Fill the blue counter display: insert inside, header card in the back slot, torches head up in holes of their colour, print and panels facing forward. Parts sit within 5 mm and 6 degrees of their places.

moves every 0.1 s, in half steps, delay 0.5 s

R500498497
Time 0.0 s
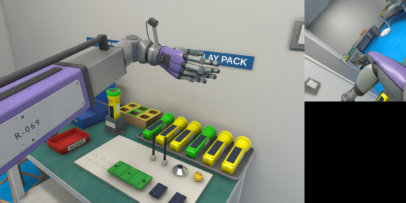C522 R541529401598508518517512402093t515490622i521603619m504605623r487605619l472601598e476530397

hold
Ri501500500r500493502l500498501
Ri502500500m501500500r500464501l501481507
Rm502500500r501442485l504457503
Rm502500500r503441464l509441481
Ri501500500r504464462l509453467
Rr503485473
Rr501498490l503494489
Rr500499495l501499498
Rl501499498 B499504504
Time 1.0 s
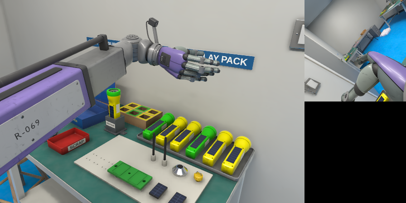C522 R541529401598508518517512402093t515490622i523603619m505605623r487568620l473580605e476530397

Rr500499497l501500496 B497515515
Rl501500497 B493529530
B490542544
B487551553
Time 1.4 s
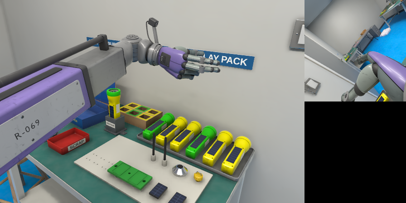C522 R541529401598508518517512402093t515490622i524603619m506605623r491532581l481533574e476530397

B486555558
B486552556
B488547550
B491538540
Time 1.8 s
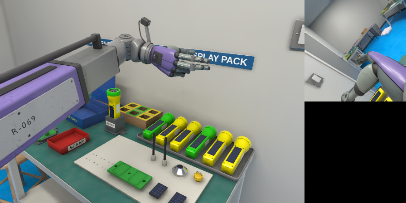C522 R532530410597508522521513403093t515490622i524603619m506605623r491532578l481532571e467530404

B494525526
B498510511
hold
hold
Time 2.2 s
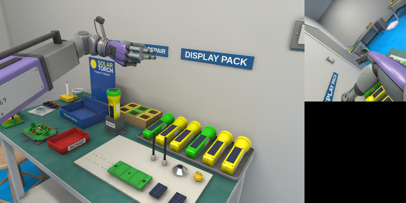C522 R492530443592508537536512408093t515490622i524603619m506605623r491532578l481532571e429530426

hold
hold
hold
hold
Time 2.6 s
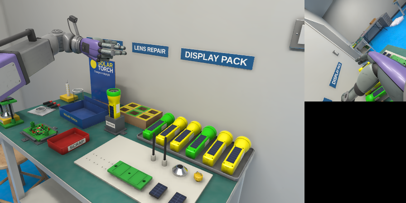C522 R470529457589508545543512411093t515490622i524603619m506605623r491532578l481532571e409530435

R504502501497496499500t500502500i500499501m500498500
R509508507494490496500t500506500i500496502m500494500
R516518514490480491500t500509500i500493502m500491500
R520524520487474488500t500510500i500491503m500490500
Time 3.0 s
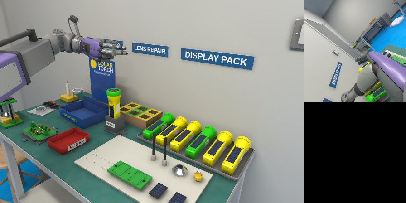C522 R470529457589508545543512411093t515490622i524603619m506605623r491532578l481532571e409530435

R523528522484470486500t500510500i500490502m500490500
R521530524483468487500t500511500i500491502m500490500
R521530524482466485500t500511500i500491501m500489500
R520530527482466485500t500508500i500491500m500489500
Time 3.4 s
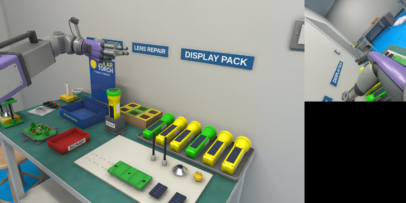C522 R472531458587508549548509413092t515494622i524601620m506601623r491532578l481532571e410531434

R521530524482468485500t500506500i500490500m500489500
R519528523483468487500t500505500i500491500m500495500
R517530524483466487500t500505500i500496500m500496500
R515530524483466487500t500502500m500499500
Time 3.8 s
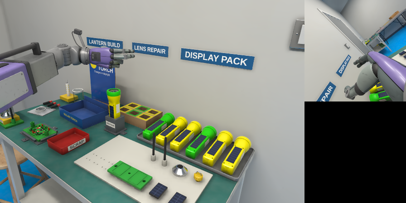C522 R476537464576506565565494424066t515507622i524589623m506588623r491532578l481532571e414540429

R516532522480468486500t500504499i499495500m500493499r500499498l501500499
R516532522480468486500t500497500i500498500m500499500r500499500l501500500
R514532521481468488500t499500500
R512532521481468488500t500502500i501500500m500501500
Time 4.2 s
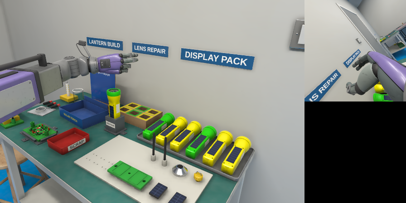C522 R479543470562508578578480440047t515515622i524578623m506577623r491532578l481532571e420549422

R511530519481468488500i500501500m500501500
R511530519479468489500
R511530519477468489500t500501500
R511532519477468489500
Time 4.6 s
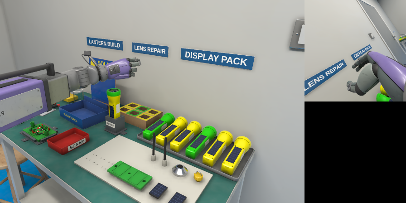C522 R481550476544514589586465463039t515519622i523573623m506572623r491531577l482532570e428555417

R511532517476470492500
R510532516474472492500
R506528517473474495500
R506528517471476496500
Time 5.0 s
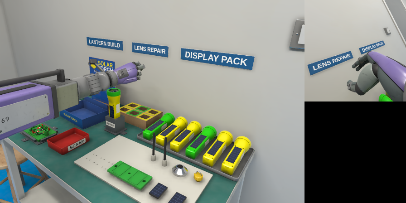C522 R483558482522526594588453492040t515520622i524575623m506574623r491531578l482532570e436559413

R507528514467478497500
R509528512465480498500
R507526512467482497500
R505526513465482498500
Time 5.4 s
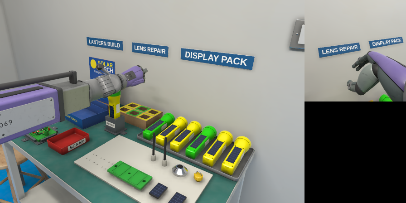C522 R484565485507540591584449516039t515520622i524575623m506575623r491531578l482532570e446560412

R505524513463484498500
R505524513463486498500
R504524511463486498500
R502524510463488498500
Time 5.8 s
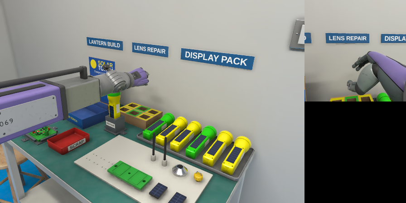C522 R485573489493562578578454543039t515520622i524575623m506575623r491531578l482532570e454557414

R502524510463488498500
R502524510463488498500
R503526509461488499500
R503530508461490499500
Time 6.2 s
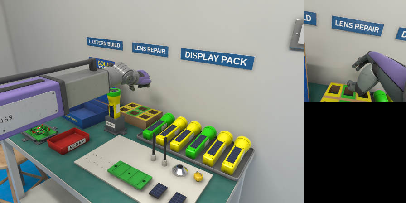C522 R486578491487578562572465559039t515520622i524575623m506575623r491531578l482532570e461552421

R503538508464490500500
R500546506468490499500
R501556504476492498500
R500560500485496499500
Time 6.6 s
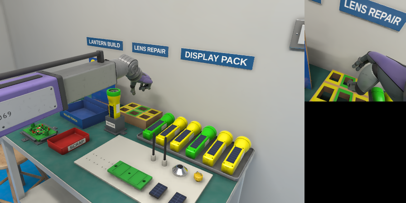C522 R486585493483592535565484574039t515520622i524575623m506575623r491531578l482532570e465547430

R499546498494498500500
R499530498
R501512497500500500500
hold
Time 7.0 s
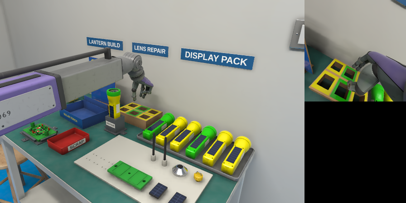C522 R486595494482598510560503580039t515520622i524575623m506575623r491531578l482532570e468546442

hold
hold
hold
hold
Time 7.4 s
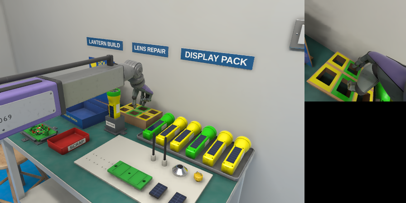C522 R486604494482598505559507581039t515520622i524575623m506575623r491531578l482532570e469553445

R499494496
hold
R501494496
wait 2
R497510499
R496524501
R496536501
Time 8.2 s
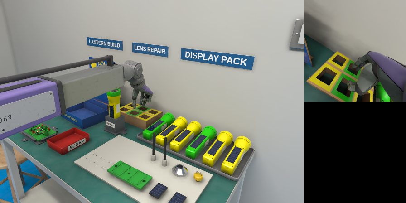C522 R486604494482598505559507580039t515520622i524575623m506575623r491531578l482532570e469553445

R499540498t500502500i500498500m500498500
R499534498m500499500
R499524498t500506499i500496500m500497500r500500498l501500499
R499510498t500502500i500498500r500501500l501500500
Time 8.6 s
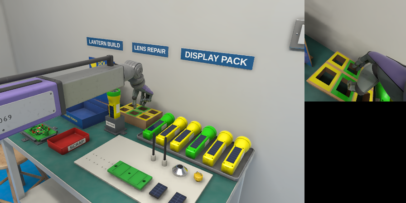C522 R486604494482598505559507580039t515520622i524575623m506575623r491531578l482532570e469554445

Rt500504500i500497500m500498500r500500499
Rt500499500i500501500r500500501
Rt500501500i500496500m500497500r499500500
Rt500504500i500494500m500495500r499500500
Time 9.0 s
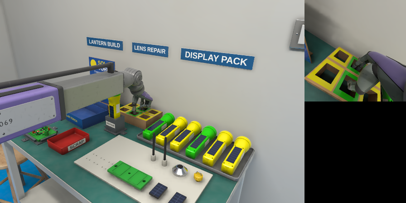C522 R486612494482598505559507580037t515522622i524573623m506573623r491531578l482532570e469561446

Rt500504500r500500499
Rt500501500i500499500m500495500
Rt500503499i500496499m500498499
Rt500508498i499494499m500497499r500499496l501500498
Rt501513497i499493499m500495498l501499496
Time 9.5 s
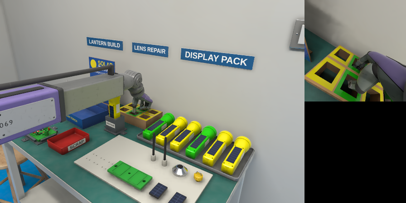C522 R486614494482598505559507580031t515525622i524571623m506571623r491531578l482532570e468562446

Rr500499496l502499496
Rt501513496i499492498m500494498r500499496l502499496
Rr500499496l502500496
Rr500499496l501499496
Rr500499496l501499496
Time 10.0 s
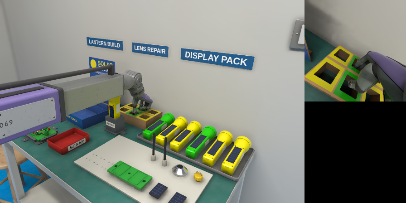C522 R486614494482598505559507580026t515526622i524566623m506567623r491531578l482532570e468562446

Ri499492499r500499496l500500497
R501488497r500499496
R501474496r500499496l500501498
R499454496r500500496
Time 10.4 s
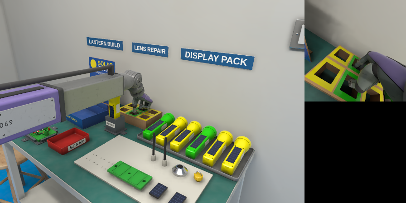C522 R486614494482598505559507580024t515527622i524566623m506567623r492530573l484531564e468562446

R499436496
R500416494
R500400489499502498500r500500497
R499388485
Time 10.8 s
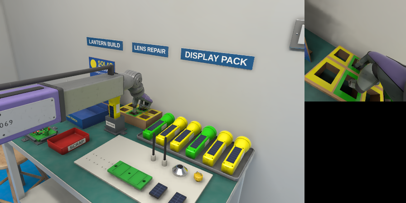C522 R486614494482598505559507580024t515527622i524566623m506567623r492529569l483530559e468562446

R498386484497502497500
R495386481497504497500
R489388476497504497500
R478394468497502497500
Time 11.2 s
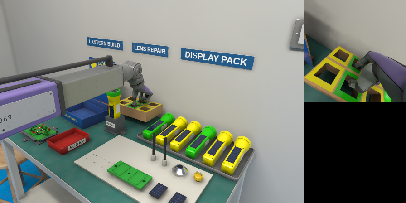C522 R486604494482598505559507580024t515527622i524566623m506567623r492528566l483531557e468551445

R464404458495502498500
R446418449495502498500
R428436447495500498500
R412458457495500498500
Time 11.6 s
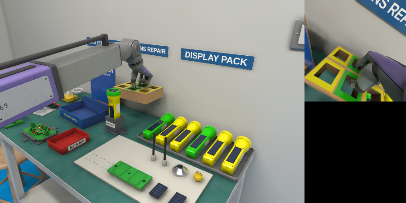C522 R485579491484599504561507579024t515527622i524566623m506567623r492528565l483531557e466532443

R398478475496500499500
R391496499t503513496
R394508519501498502500
R399522532501498504500
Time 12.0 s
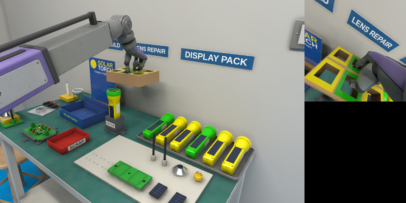C522 R480561485486599501562508578024t515527622i524566623m506567623r492528565l483531557e458515437

R403534537504500505500
R412546538506502504500
R419558536506502504500
R430572530506502506500
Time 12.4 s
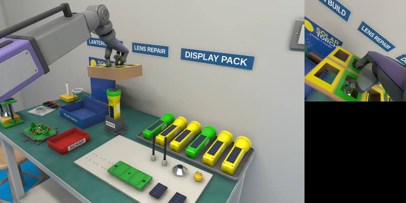C522 R458554478488599499563509577024t515527622i524566623m506567623r492528565l483531557e440510433

R439582524506502506500
R447588519506504506500
R453592517506504506500
R462586512506504506500
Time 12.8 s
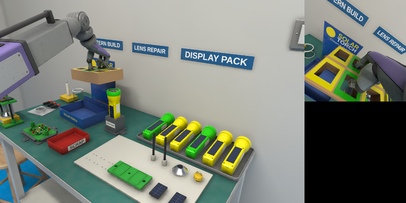C522 R440560485486599500563509578024t516527622i524566623m506567623r492528565l483531557e424517438

R467574508506502506500t501513496
R476554504506502504500
R485536501
R494516500
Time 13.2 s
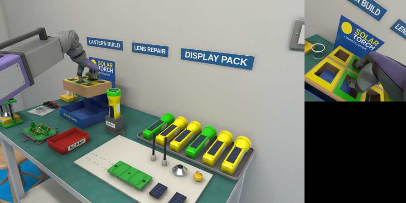C522 R424578492482598505564508577024t516527622i524566623m506567623r492528565l483531557e414532441

R497504499
hold
hold
hold
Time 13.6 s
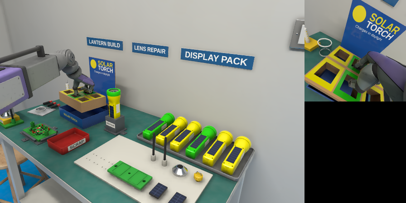C522 R417595495479597509565507575024t516527622i524566623m506567623r492528565l483531557e409546442

R501496497501500502500
R499496496500500506500
R499496496499500509500
R499498498493500509500
R499500498492500507500
R501504497
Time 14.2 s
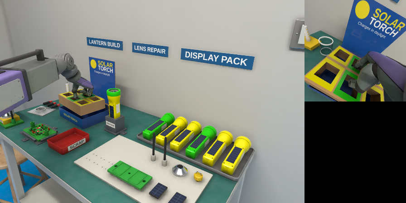C522 R416597495479597510565507575024t516527622i524566623m506567623r492528565l483531557e408548442

R501508497
R503508497
R504504494
R507502491
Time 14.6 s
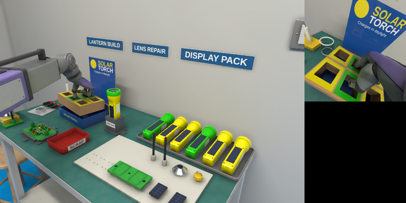C522 R416597495474596508565512575024t516527622i524566623m506567623r492528565l483531557e410548442

R508500493
R505502496497500499500
R501504497494500496500
R498506501494500494500
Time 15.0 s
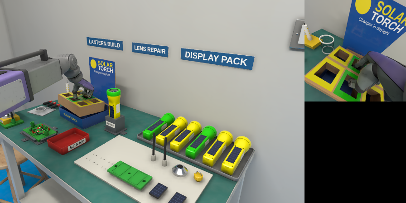C522 R416599495472596506565514575024t516527622i524566623m506567623r492528565l483531557e410549443

R499504504495500493500
R502500506499498496500
R504500505
R506500504502498499500
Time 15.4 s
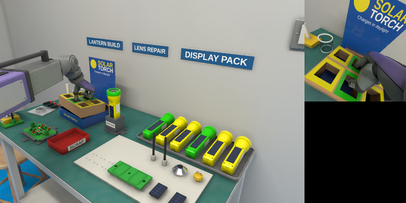C522 R417600494472596506565514575024t516527622i524566623m506567623r492528565l483531557e411549443

R505500502503498497500
R501502497505498496500
R496504495508500493500
R495506493508500493500
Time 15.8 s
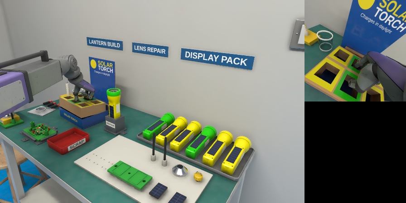C522 R417601495476597502565514574024t516527622i524566623m506567623r492528565l483531557e410550445

R495506493509500495500
R498508494507500495500
R498510494505500496500
R499510496
